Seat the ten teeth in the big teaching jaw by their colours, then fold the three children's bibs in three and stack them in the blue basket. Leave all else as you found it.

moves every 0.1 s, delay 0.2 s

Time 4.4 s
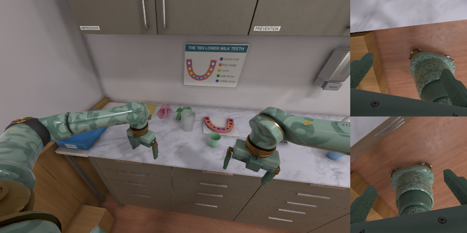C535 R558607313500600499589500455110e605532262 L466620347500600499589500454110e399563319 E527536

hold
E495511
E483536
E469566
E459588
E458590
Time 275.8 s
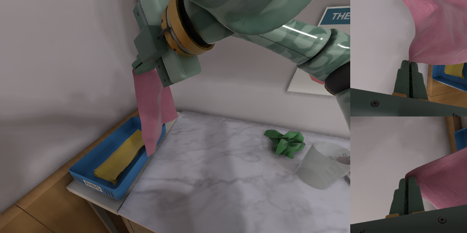C532 R481512368420541544536591481002e587515318 L477514323431543558534590474002e456484250 E475532

R474500505500496499500 L458498501500490501500e481501503
R475500505499495499500 L460500501500491499500
R474499505499495500500 L459500502499491498500
R474500505500496500500 L459501502499490498500
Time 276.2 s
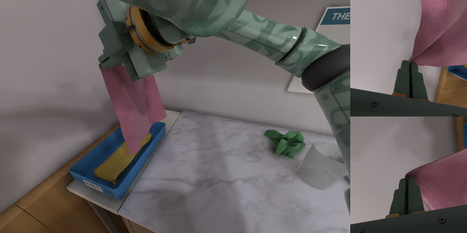C532 R470513371418542539539591482002e575514321 L460512324421540546535591480002e447484251 E475532

R475500505500496499500 L461501502499491499500
R479500504500497499500 L468500501499493499500
R484500503500498500500 L476500501500495499500
R492499501 L487499500500497500500
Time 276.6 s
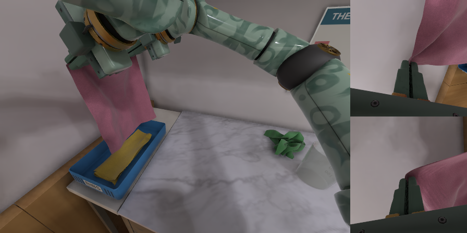C532 R459513373416544532541590484002e564515324 L443513325417543534540590483002e440485251 E475532

L496499499
hold
L501499499
hold
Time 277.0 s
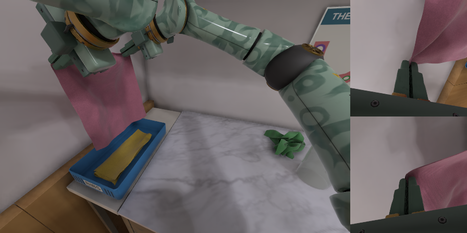C532 R456513374416544531541590484002e562515324 L438513325416544531541590484002e439485252 E475532

hold
L501499499
hold
L501499499
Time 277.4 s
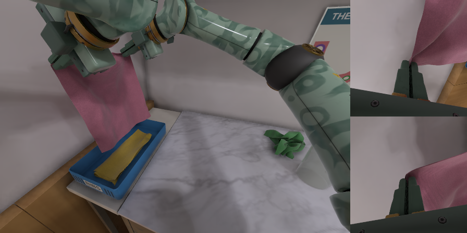C532 R456513374416543532541590484002e562515324 L438513326416544531541590484002e439485252 E475532

hold
hold
hold
hold
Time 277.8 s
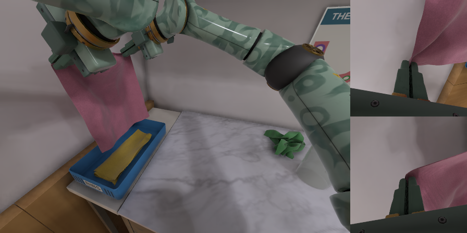C532 R456513374416543532541590484002e562515324 L438513325416544531541590484002e439485252 E475532

hold
hold
hold
hold
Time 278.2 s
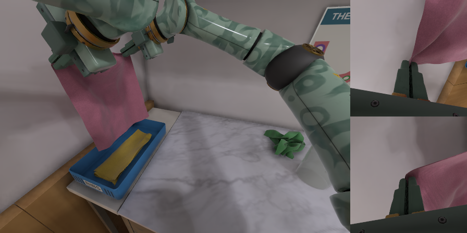C532 R456513374416543532541590484002e562515324 L438513325416544531541590484002e439485252 E475532

hold
R501499499497500501500 L501500499
R502499499494502503500 L502500498
R503500498492503505500 L503500498
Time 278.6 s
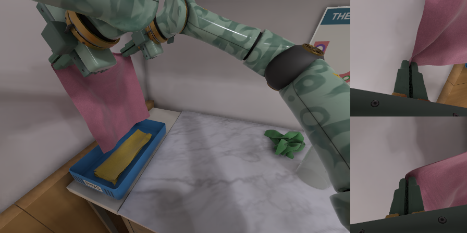C532 R456513374416544531540590484002e562515324 L438513325416544531541590484002e439485252 E475532

R503500498490504507500 L503500498
R503500498489504508500 L503500498
R503500498489504508500 L503500498
R504500498488504508500e510504500 L504500497
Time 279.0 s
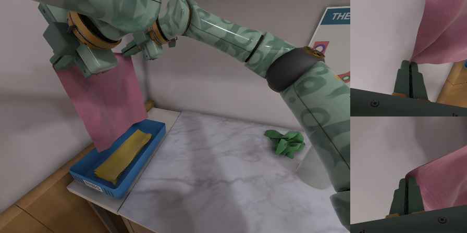C532 R457513374414541530532590470002e564517325 L439513325416544531541590484002e440485251 E475532

R504500498488504508500 L504500497
R504500498489505508500 L503500497
R503501498489505507500 L503500498
R504500498489504507500 L503500498
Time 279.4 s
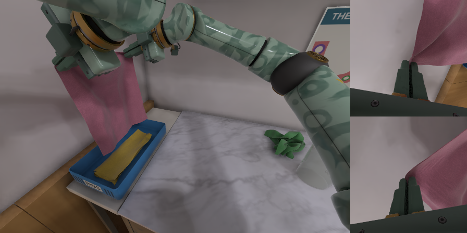C532 R459514373411535529519586453002e568519325 L440514324416544531541590484002e441485251 E475532

R504500498488504508500 L504500498
R504500499488504508500 L504500498
R504500499489504508500 L504500498
R503500498489504508500 L503501497
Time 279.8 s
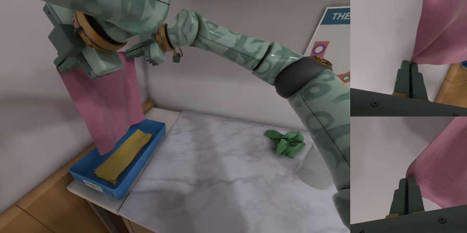C532 R460514373410531529508580440002e571520325 L442514324416544531541590484002e442484251 E475532

R503500498489504507500 L503501497
R503500499491504506500 L503500498
R503500499493503504500
L501499499
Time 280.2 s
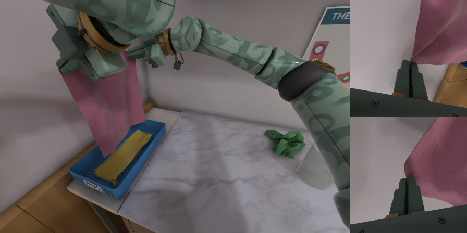C532 R462514373408525531494567426002e574523325 L443515323416544531541590484002e443484250 E475532

R500499499499500501500
hold
hold
hold
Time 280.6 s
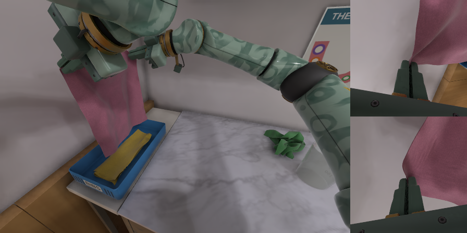C532 R462515372408524531491563423002e575523325 L444515323416544531541590484002e443484250 E475532

hold
hold
hold
hold
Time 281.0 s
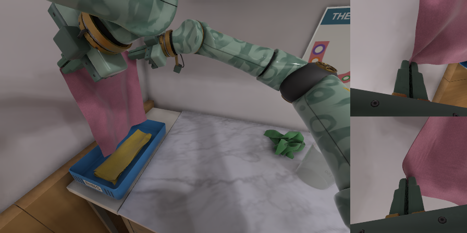C532 R462515372408524531491563423002e575523325 L444515323416544531541590484002e443484250 E475532

hold
hold
hold
hold
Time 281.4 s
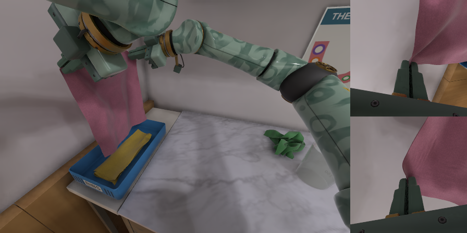C532 R462515372408524531491563423002e575523325 L444515323416544531541590484002e443484250 E475532

hold
hold
R505501496 L504502496
R509504493 L509505493
R515507490 L515507490
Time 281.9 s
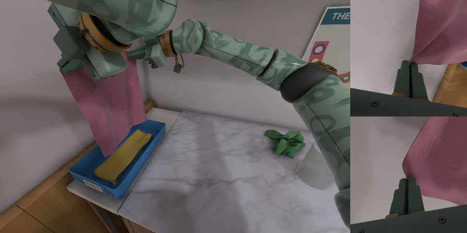C532 R462515372408524531491563423002e575523325 L444515323416544531541590484002e443484250 E475532

R518510488 L518509489
R518513488 L518513489500500499500e511499499
R515516490 L516516490e505502503
R510520493 L511520493499500498500e500506508
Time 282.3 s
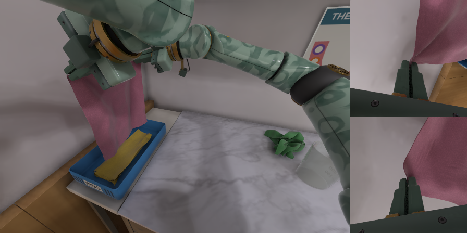C532 R468518368408524531490564423002e584525323 L450518319416543531541590485002e448482249 E475532

R504522497 L505522497499499497500e496508509
R497523501 L497523500499499496500
R491522503e495504503 L491522503499500497500
R486519504 L486520504499500497500
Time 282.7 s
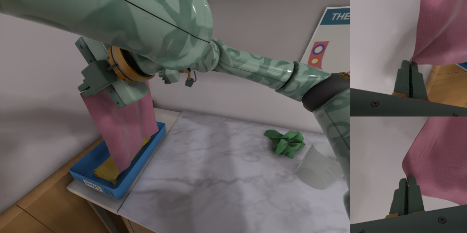C532 R472527366408524531491563423002e588529322 L454527317417546531544589484002e447485252 E475532

R484518504 L484519505499500497500
R484518506 L484518506
R484518506500501500500 L484518506499500498500
R484517506 L483517505
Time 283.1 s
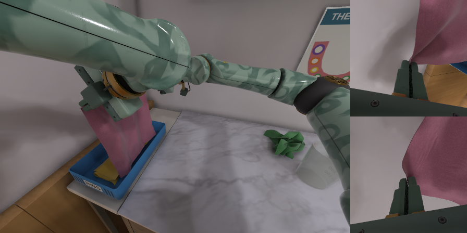C532 R466536368408524531491563423002e583531324 L448536319419550530547586482002e440489256 E475532

R483517506 L483517505500500498500
R483517505 L483517505500500498500
R484517506 L483517506499500498500
R484517506 L483517506499500498500e480516507
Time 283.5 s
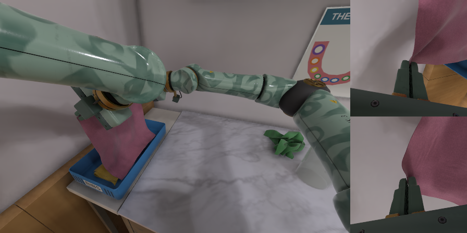C532 R459544371408524531490563423002e576534327 L441544322420553529550585482002e433494259 E475532

R483517506 L483517506500500498500
R483518506 L483517505500500498500
R484516506 L484516505500500498500
R488513504 L488513504
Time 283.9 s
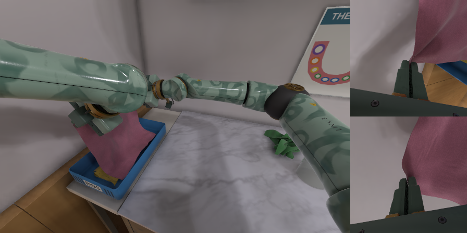C532 R452550373408524531490563423002e570537328 L434551324422555528552583481002e427499261 E475532

R491509503 L491510503500501499500
R496504501 L495505501
hold
hold
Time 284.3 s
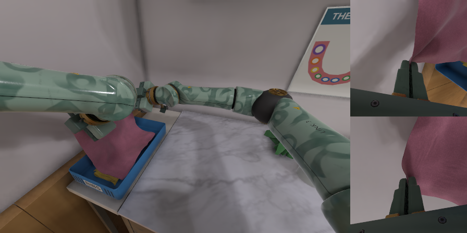C532 R446557375408524531490563423002e563540329 L428557326423557529553582480002e421504262 E475532

R501499500
hold
hold
hold
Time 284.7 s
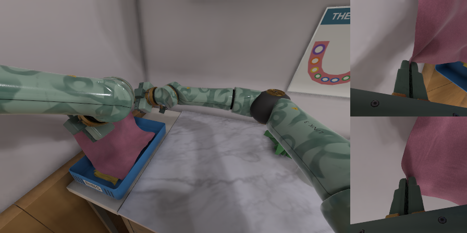C532 R446557376408524532490563423002e564540329 L428557326423557529553582480002e421504262 E475532

hold
hold
hold
hold
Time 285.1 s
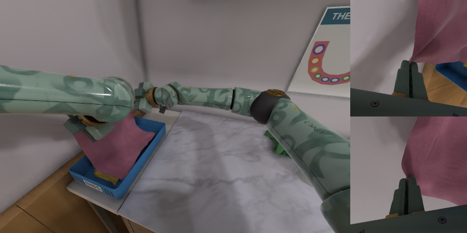C532 R446557376408524532490563423002e564540329 L428557326423557529553582480002e421504262 E475532

R504502498500500498500 L504502498
R508506496500499497500 L508506496499500499500
R513510495499499495500 L513510495499500498500
R516513493499499493500 L516512494
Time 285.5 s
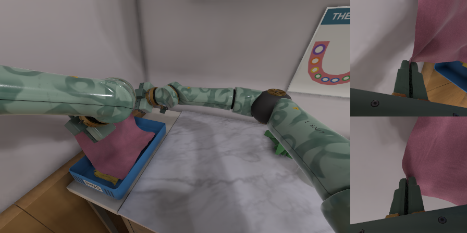C532 R448558375409526531492564423002e565540329 L430558326423557529554582480002e422504262 E475532

R517513493499499492500 L518513493499499498500
R517513492499499492500 L518514492499500498500
R518514492499499492500 L518514493499500497500
R518513492500499493500 L518513493
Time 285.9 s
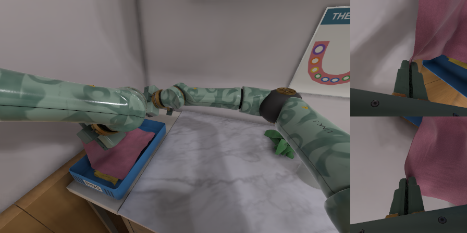C532 R454563373411535530499563422002e569539329 L436563323425560528556580479002e425504264 E475532

R518513493500499493500 L519513493499500497500
R518514493499499493500e511495497 L519513492
R518513492499499494500e513494496 L518513492499500497500
R519513492499499494500 L518513492499500497500
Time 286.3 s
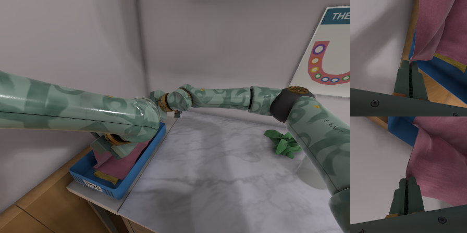C532 R463570370415545528507562422002e576537327 L444570320427563527559578478002e431505266 E475532

R518513492499499493500 L519513493499500497500e510507506
R517512493500499493500 L518513493e509508506
R514510494500499495500 L514511494499500498500e508505504
R511507495500499496500 L510507495e505504503
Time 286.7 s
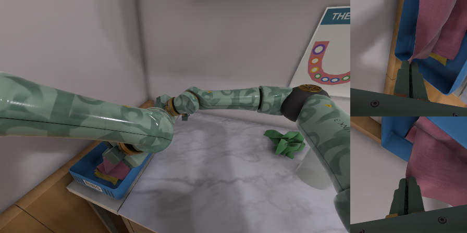C532 R471576367420553527514561422002e582536325 L452576317429565526561576477002e436508269 E475532

R505504497 L506503498e503501501
L502501499
R500500499
hold
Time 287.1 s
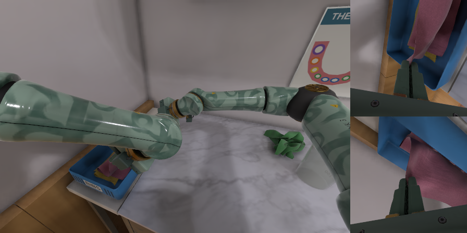C532 R473578366421556526517560422002e583536325 L455578316430566526562575477002e438509270 E475532

hold
hold
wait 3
R499503500499499497500 L499503500500500497500
R498507500499499493500 L497508500499500495500
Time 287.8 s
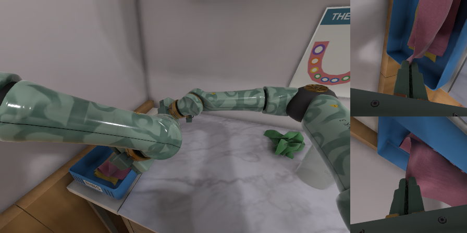C532 R473578366421556526517560422002e583536325 L455578316430567526562575477002e437509270 E475532

R495512501500498489500 L494513501497500493500
R492515502500498487500 L493515502497500492500
R488515503499498487500 L490515504497500492500
R486515504499498488500 L486514505497500492500
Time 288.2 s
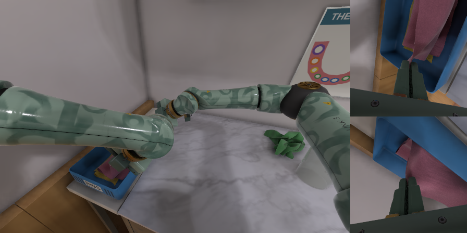C532 R471583366429566524527556422002e577534327 L453583317436574523569568474002e431513270 E475532

R485514505500498489500 L484514505498500492500
R485513505500499490500 L484513505498500493500
R484512506499499490500 L484513505497500493500
R484512506499499491500 L484512505497500492500
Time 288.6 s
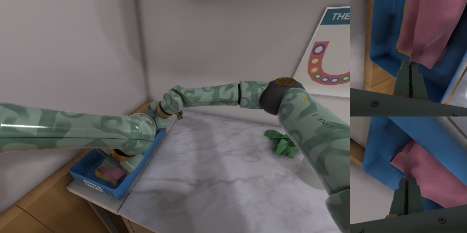C532 R465590369440578521538550422002e563532329 L447590319445581520576559472002e421519270 E475532

R484512505498499491500 L484512506498500492500
R485510505498499492500 L484511505498500492500
R487508504499499494500 L487509504498500494500
R491506503499500496500 L491506503498500496500
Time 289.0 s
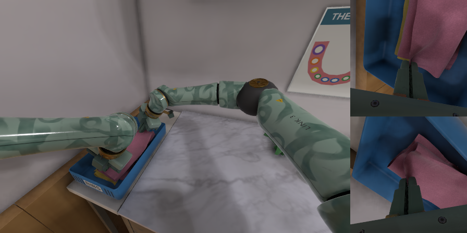C532 R458595371451585517545542422002e548534329 L440595322455588516582548470002e411526268 E475532

R496502501 L496502501499500498500
R499500500500500499500
hold
hold
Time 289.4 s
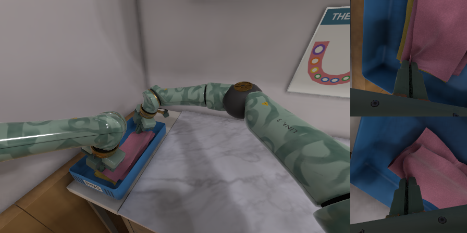C532 R456597372454587517547540421002e543535328 L437597323458590515584544469002e409529267 E475532

R499498502500500500523 L498498500500500500524
R498497504 L495497501
R497496505 L494496502
R496496505 L494496502e495504498
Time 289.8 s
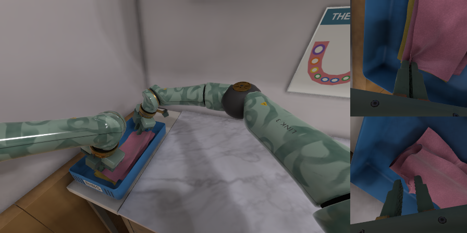C532 R455596373454587517547540421025e542535328 L436596323458590515584544469017e408529267 E475532

R496496504 L494495502e495504498
R495495502 L494494502e496499497
R495490501 L495491501
R496485501 L496486500
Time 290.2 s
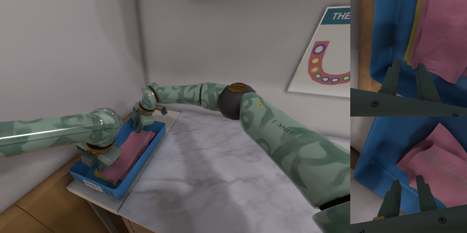C532 R453595375455588516547539421025e539535327 L434594324459590515584544469026e407529265 E475532

R500477500 L500477500
R505469498 L505469498
R513463495 L514463495
R518462492 L519463492
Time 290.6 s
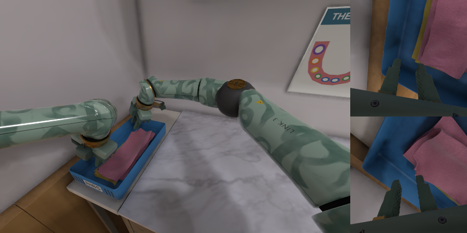C532 R453586375455588517547539421025e539531326 L433585324459590515584544469026e407523264 E475532

R520468492 L520469492
R517477493 L516477493
R509488496 L509488496
hold
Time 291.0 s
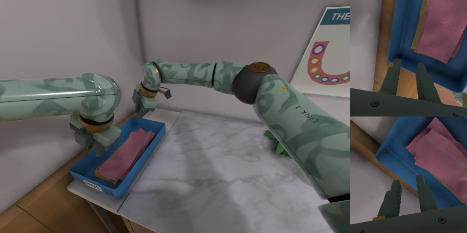C532 R460573372454587517547540421025e548522326 L441572321458590515584544469026e412513263 E475532

hold
hold
R514499498499502498500
R528498496497504496503
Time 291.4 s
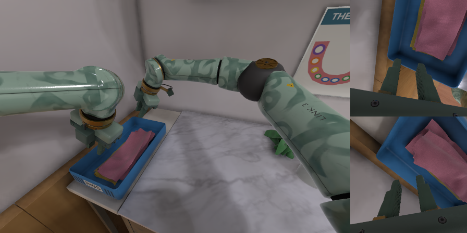C532 R461572372455588517547540421025e549522326 L442571321458590515584544469026e413513263 E475532

R542498494495506494500
R550498493494507493500
R554497492494508492500
R556497492494508492500e534487492
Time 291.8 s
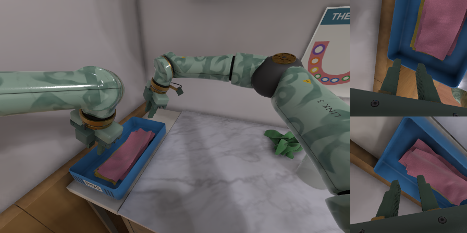C532 R474571371461591515544533416028e556519326 L442571321458590515584544469026e412513263 E475532

R556498492494508492500e533488490
R556499493494509492500
R556500494494509493500
R555500495495510494503
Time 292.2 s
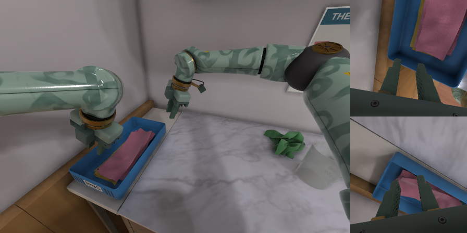C532 R501570367475596511535520408028e575513321 L442571321458590515584544469026e413512263 E475532

R556502495495510495500
R555503496496511495500e535508488
R555504497496511496500e536515488
R556505497497512496500e535518487
